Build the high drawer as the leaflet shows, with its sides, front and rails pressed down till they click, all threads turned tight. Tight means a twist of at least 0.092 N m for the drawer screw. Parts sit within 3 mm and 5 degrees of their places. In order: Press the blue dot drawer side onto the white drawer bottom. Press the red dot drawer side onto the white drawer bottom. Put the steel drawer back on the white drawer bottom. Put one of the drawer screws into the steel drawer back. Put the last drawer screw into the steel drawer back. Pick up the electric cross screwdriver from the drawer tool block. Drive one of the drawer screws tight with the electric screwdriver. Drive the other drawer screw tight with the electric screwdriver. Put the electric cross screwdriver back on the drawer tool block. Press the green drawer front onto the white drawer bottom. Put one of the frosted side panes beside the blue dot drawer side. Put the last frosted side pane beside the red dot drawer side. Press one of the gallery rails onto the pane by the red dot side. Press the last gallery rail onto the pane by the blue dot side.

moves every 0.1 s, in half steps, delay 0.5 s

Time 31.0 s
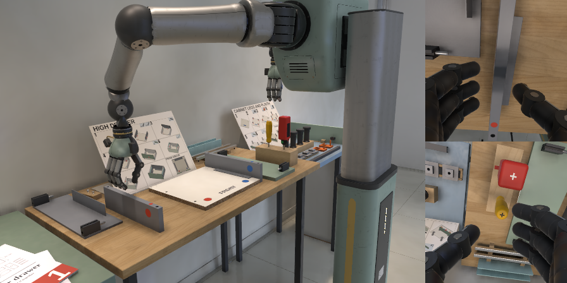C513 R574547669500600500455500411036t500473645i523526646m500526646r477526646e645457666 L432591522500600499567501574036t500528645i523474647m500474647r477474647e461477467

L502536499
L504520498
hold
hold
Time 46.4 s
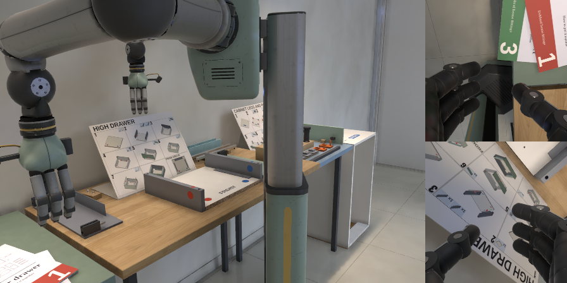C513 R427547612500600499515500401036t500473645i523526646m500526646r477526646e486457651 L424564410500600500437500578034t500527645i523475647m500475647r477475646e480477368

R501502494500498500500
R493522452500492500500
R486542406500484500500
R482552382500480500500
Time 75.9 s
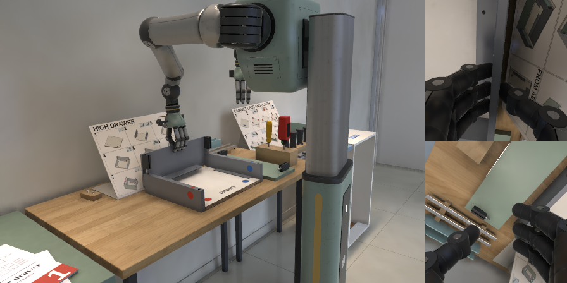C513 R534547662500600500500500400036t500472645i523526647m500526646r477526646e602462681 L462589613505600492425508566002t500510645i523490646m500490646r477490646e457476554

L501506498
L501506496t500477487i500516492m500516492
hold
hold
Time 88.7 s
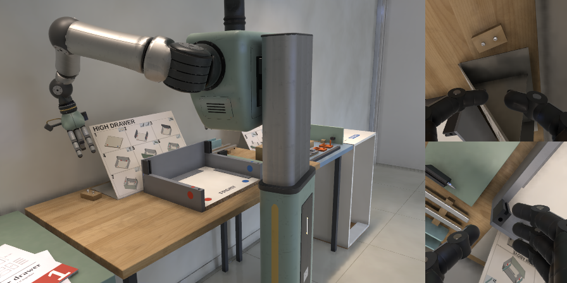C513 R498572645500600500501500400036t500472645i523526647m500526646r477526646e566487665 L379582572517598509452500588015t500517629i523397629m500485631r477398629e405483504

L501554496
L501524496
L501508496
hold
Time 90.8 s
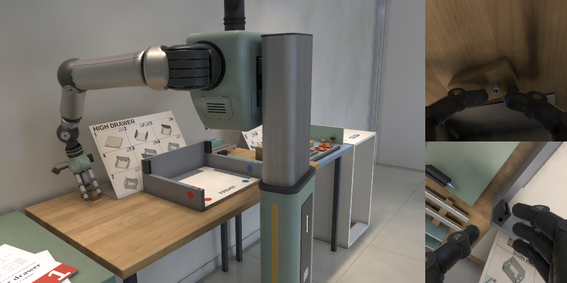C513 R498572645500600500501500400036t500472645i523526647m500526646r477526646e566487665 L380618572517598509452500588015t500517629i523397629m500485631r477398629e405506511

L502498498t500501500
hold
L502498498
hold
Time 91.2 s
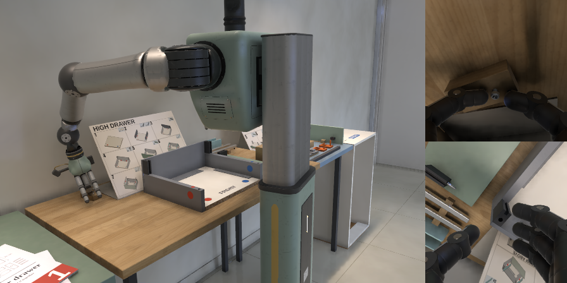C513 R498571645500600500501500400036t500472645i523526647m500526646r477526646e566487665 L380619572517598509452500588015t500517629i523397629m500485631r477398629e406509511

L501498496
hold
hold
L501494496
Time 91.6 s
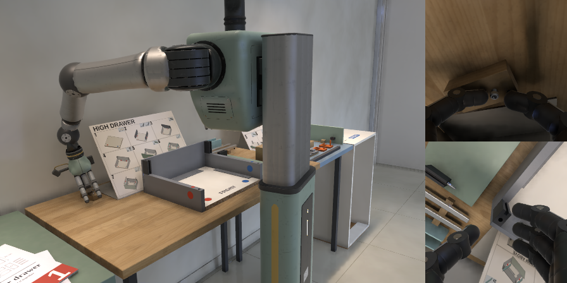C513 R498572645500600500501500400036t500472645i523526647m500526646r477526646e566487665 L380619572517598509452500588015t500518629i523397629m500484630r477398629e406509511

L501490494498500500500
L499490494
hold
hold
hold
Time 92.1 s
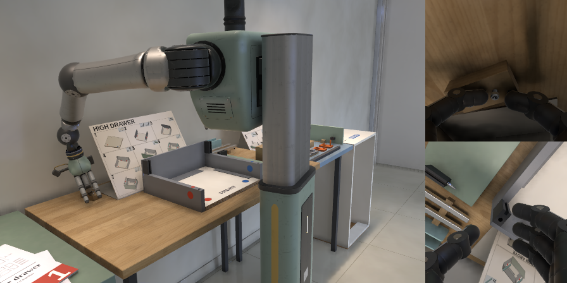C513 R498572645500600500501500400036t500472645i523526647m500526646r477526646e566487665 L380619572517598509452500588016t500518629i523397629m500484631r477398629e405508510

Lt500497500m500503500
Lt500495500m500505500
Lm500505500
Lt500496500m500505500
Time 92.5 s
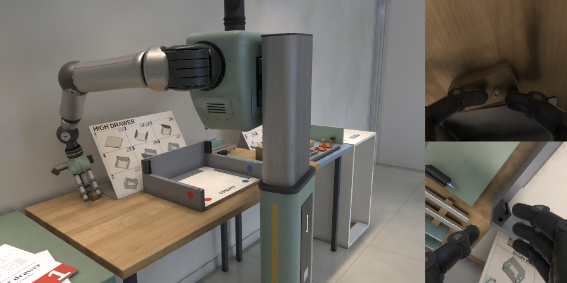C513 R498572645500600500501500400036t500472645i523526647m500526646r477526646e566487665 L380618571517598508452501588016t500518629i523397629m500484631r477398629e406508511

Lt500496500m500505500
Lm500505500
Lt500496500m500505500
Lt500500499m500502498r500500501
Lt500498498i500504503m500505496r500502502
Lt500497497i500506505m500507495r500505504
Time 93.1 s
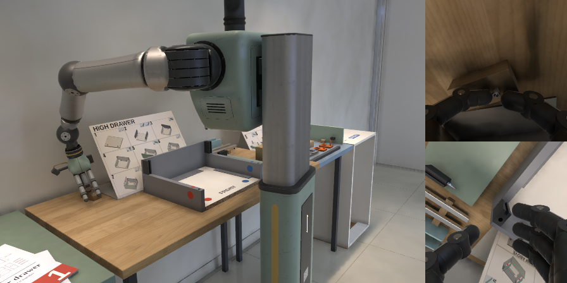C513 R498572645500600500501500400036t500472645i523526647m500526646r477526646e566487665 L380618571517598508452501588006t500513629i523397629m500490631r477398629e406508511

Lt500495497i500506505m500507496r500506505
Li500506505m500508496r500506505
Lt500494497i500506505r500506505
Li500507505r500506505
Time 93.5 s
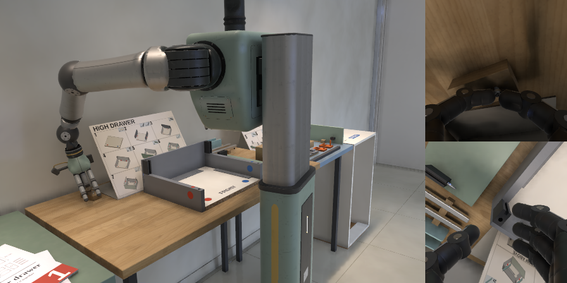C513 R498572645500600500501500400036t500472645i523526647m500526646r477526646e566487665 L380618571517598508452501588003t500512630i523397629m500492631r477397629e406508511

Lt500494496i500507504r500507505
Li500497498r500496497
Lr500497497
Li500495496
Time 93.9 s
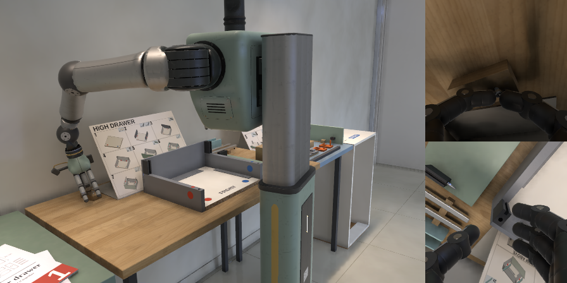C513 R498572645500600500501500400036t500472645i523526647m500526646r477526646e566487665 L380618571517598508452501588003t500513629i523404635m500492630r477403634e406508511

Li500498498r500496497
Li500498498r500495496
Li500495496r500495496
hold
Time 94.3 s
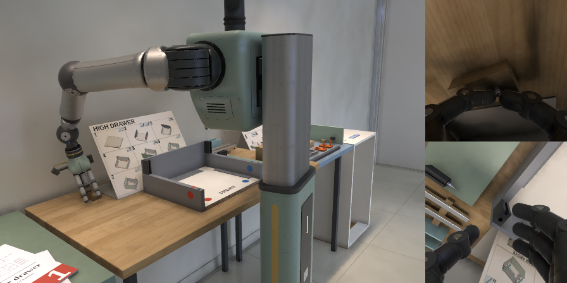C513 R498572645500600500501500400036t500472645i523526647m500526646r477526646e566487665 L380618571517598508452501588002t500512629i523408638m500492630r477407637e406508511

hold
hold
hold
L502444498
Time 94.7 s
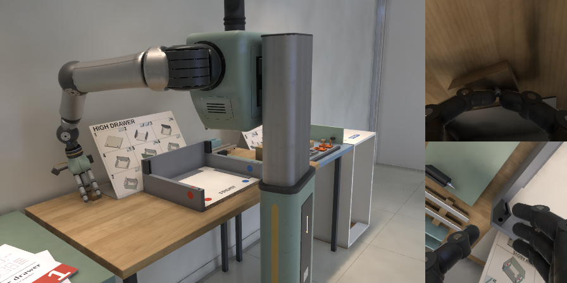C513 R498572645500600500501500400036t500472645i523526647m500526646r477526646e566487665 L380618571517598508452501588002t500512629i523404634m500492630r477402633e406508511

L503390497
L502364498
L505366495
L503366497
L502370498
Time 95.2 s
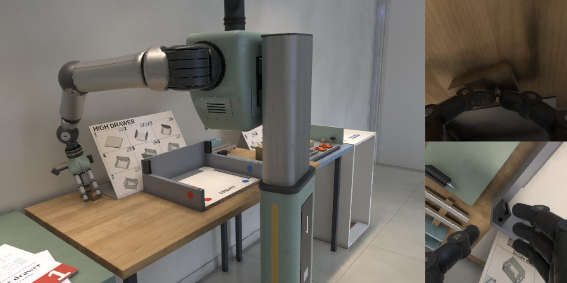C513 R498572645500600500501500400036t500472645i523526647m500526646r477526646e566487665 L380617571517598508452501588002t500512629i523401632m500492631r477400631e405505509

L502372498
L506372499500498498500
L525392501500486498500
L546416506500474498500e514452479
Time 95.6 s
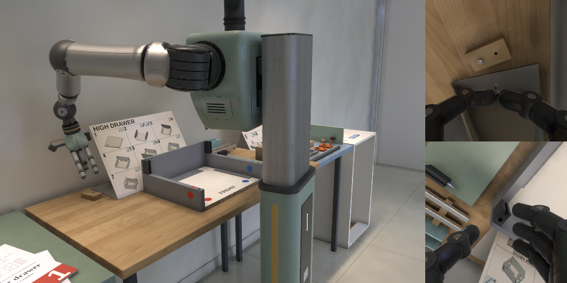C513 R498572645500600500501500400036t500472645i523526647m500526646r477526646e566487665 L380588571516598509452500588002t500512629i523401632m500492631r477400631e404487503

L574450510500456498500e505466466
L600476517500440498500e496492462
L617492521500430498500e490512472
L624498522499424496500e492516490
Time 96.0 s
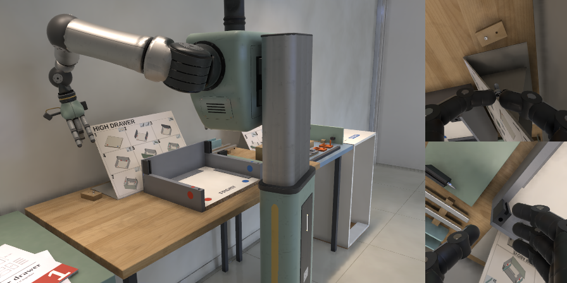C513 R498572645500600500501500400036t500472645i523526647m500526646r477526646e566487665 L380561572516598509450500587002t500512629i523401632m500492631r477400631e407473500

L628500525499420496500
L628500523499420496500
L628498523501422496500
L630498524501422496500e519494567
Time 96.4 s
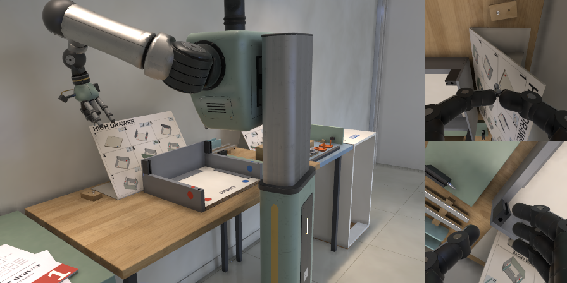C513 R498572645500600500501500400036t500472645i523526647m500526646r477526646e566487665 L398552575512598514422500563002t500512629i523401632m500492631r477400631e407469492

L624500524501424496500e536470578
L620504522501426496500e556448584
L602522518501436496500e554468584
L579546513499450496500e532518581
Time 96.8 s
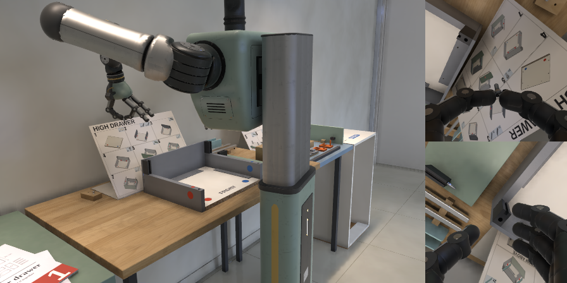C513 R498572645500600500501500400036t500472645i523526647m500526646r477526646e566487665 L426552581503598518400502509002t500512629i523401632m500492631r477400631e407471498

L547578508502468498500
L519606502502486498500
L503620497
L501628496
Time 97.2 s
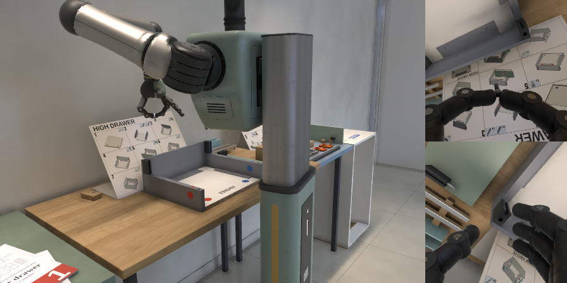C513 R498572645500600500501500400036t500472645i523526647m500526646r477526646e566487665 L452553586494598519411503455002t500512629i523401632m500492631r477400631e418463516

L502628498e501582533
L500626498500500502500e502580526
L489616507e502580520
L477604515e503572514
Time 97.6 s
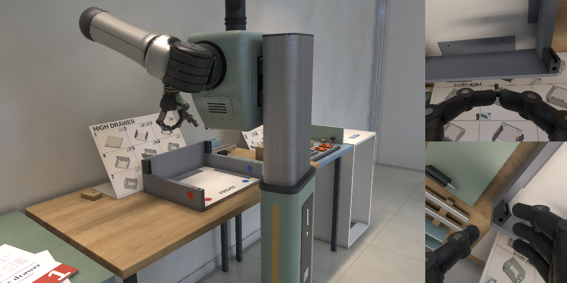C513 R498572645500600500501500400036t500472645i523526647m500526646r477526646e566487665 L461571588492598517422505438002t500512629i523401632m500492631r477400631e418477527

L478570513
L487534507
L496510501
L500502498502500500500
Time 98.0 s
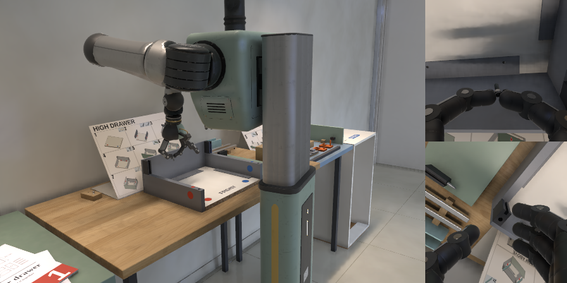C513 R498572645500600500501500400036t500472645i523526647m500526646r477526646e566487665 L461599588492598517422504438002t500512629i523401632m500492631r477400631e418495533

hold
hold
hold
L500500500498500500500
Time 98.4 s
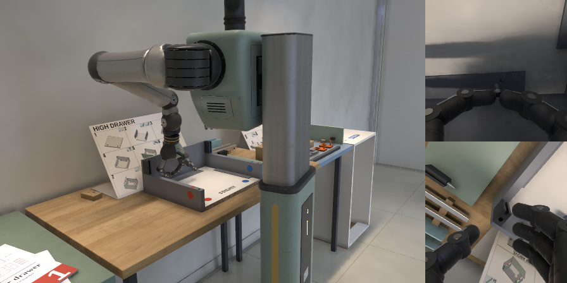C513 R498572645500600500501500400036t500472645i523526647m500526646r477526646e566487665 L457612591492598517422504438002t500512629i523401632m500492631r477400631e419502534

L498504502496500501500
L497506503494498501500
L497508503492498502500
L498508502494500499500
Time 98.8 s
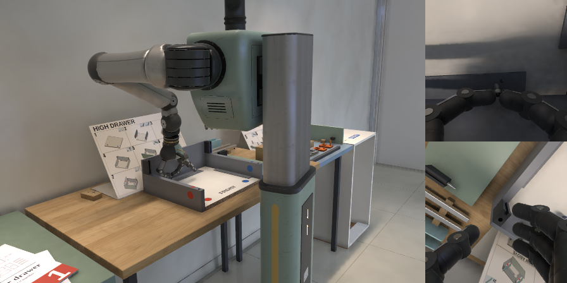C513 R498572645500600500501500400036t500472645i523526647m500526646r477526646e566487665 L457613591492598517422505438002t500512629i523401632m500492631r477400631e419502534

L498506500496500501500
L498504498498500500500
L500504498
L500504498
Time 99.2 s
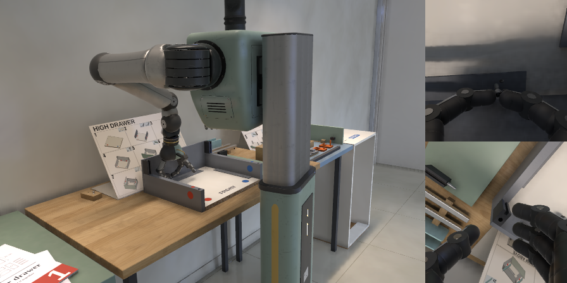C513 R498572645500600500501500400036t500472645i523526647m500526646r477526646e566487665 L456614592491599514422502437002t500512629i523401632m500492631r477400631e421503536

L502504498
L502498498
hold
hold
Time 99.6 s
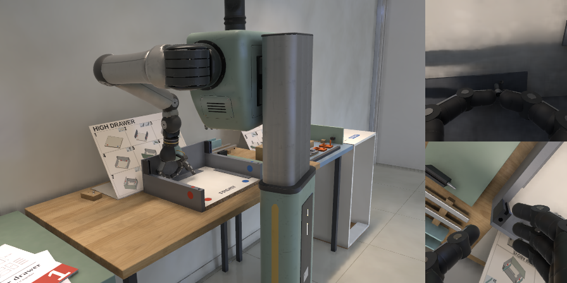C513 R498572645500600500501500400036t500472645i523526647m500526646r477526646e566487665 L456616593491599511422500437002t500512629i523401632m500492631r477400631e422504537

hold
hold
hold
hold
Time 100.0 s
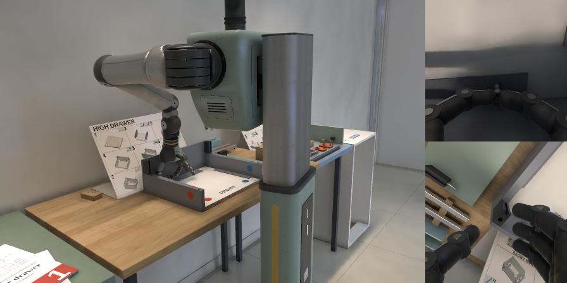C513 R498572645500600500501500400036t500472645i523526647m500526646r477526646e566487665 L456616593491599511422500438002t500512629i523401632m500492631r477400631e422504537

L499498496
L499496494
L498496490
L498498490
hold
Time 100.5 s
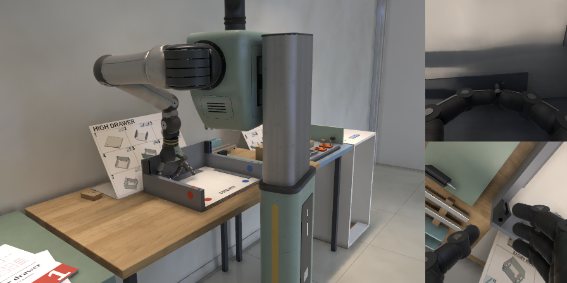C513 R498572645500600500501500400036t500472645i523526647m500526646r477526646e566487665 L456616593491599511422500437002t500512629i523401632m500492631r477400631e422504537

L499500496
L500502498
L500504498
L502504498
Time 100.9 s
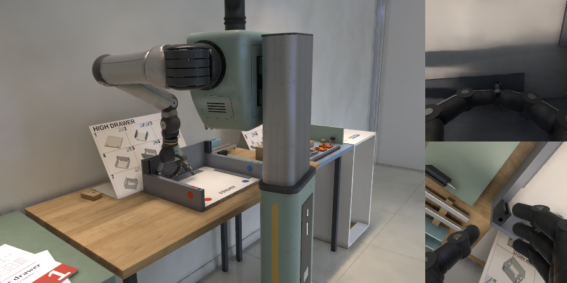C513 R498572645500600500501500400036t500472645i523526647m500526646r477526646e566487665 L455616592492599511422500438002t500512629i523401632m500492631r477400631e421504536

L502502498
L502502498
L500502498i500496496r500497498
L500502498
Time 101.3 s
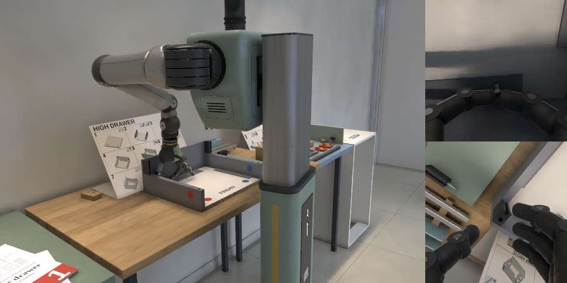C513 R498572645500600500501500400036t500472645i523526647m500526646r477526646e566487665 L455616592492599511422500438002t500512629i523401632m500492631r477400631e421504536

L500502500
L500498498i500499499r500499499
Lr500498498
Li500501501
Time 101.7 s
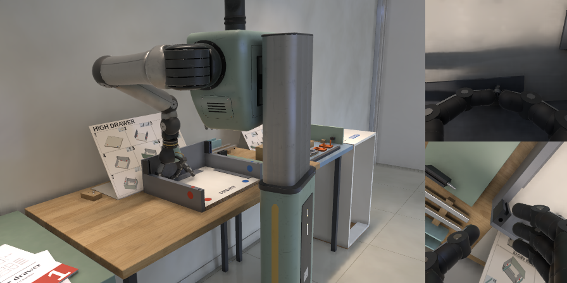C513 R498572645500600500501500400036t500472645i523526647m500526646r477526646e566487665 L455617592492599511422500438003t500512629i523400631m500492631r477399630e421505537

Lr500499499
hold
hold
Lt500495497m500507496
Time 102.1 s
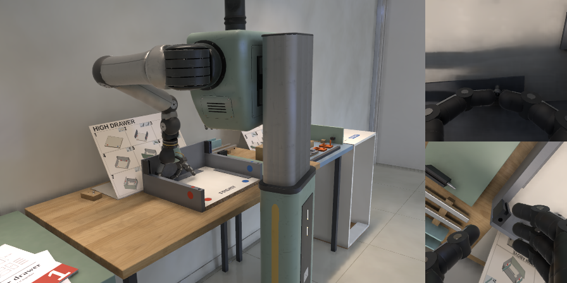C513 R498572645500600500501500400036t500472645i523526647m500526646r477526646e566487665 L455617592492599511422500438003t500512629i523397628m500492631r477396628e421505537

Lt500498499m500503499
Lt500501500m500499500
hold
Lt500502500
Lm500498500
Lt500503500m500497500
Lt500506500m500493500
Lt500504500i500499500r500501501
hold
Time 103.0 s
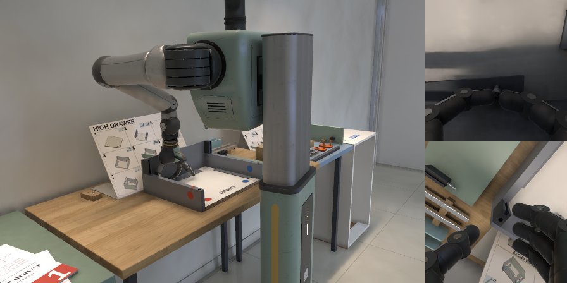C513 R498572645500600500501500400036t500472645i523526647m500526646r477526646e566487665 L455617592491599511422500437004t500513629i523398629m500491631r477395627e421505537

Lr500502502
hold
hold
Lm500500499
hold
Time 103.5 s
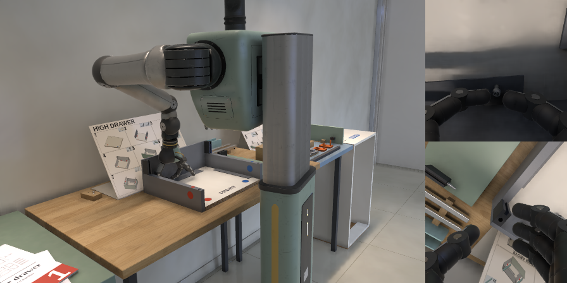C513 R498572645500600500501500400036t500472645i523526647m500526646r477526646e566487665 L455617592491599511422500437015t500517629i523397629m500485631r477396627e421505537

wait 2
Rt500499501i500502501m500501501r500502501
Rt500489504i500516503m500511503r500518503
Rt500472505i500541502m500528504r500545500
Rt500460501i500557493m500537501r500559492
Rt500461497i500560481m500538497r500553486
Rt500474496i500535485r500533486
Rt500486497
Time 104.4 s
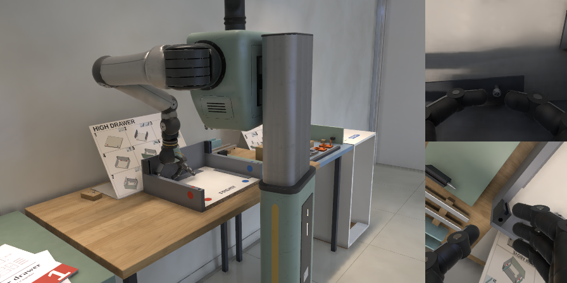C513 R498572645500600500501500400040t500471646i523529648m500528647r477529648e566487665 L455617592491599511422500438016t500518629i523397629m500484630r477397629e421505537

Rt500491498i500510492r500512491
Rt500496498r500509493
Rt500501499m500497500 L507482492
Rt500506499m500494500 L520440481
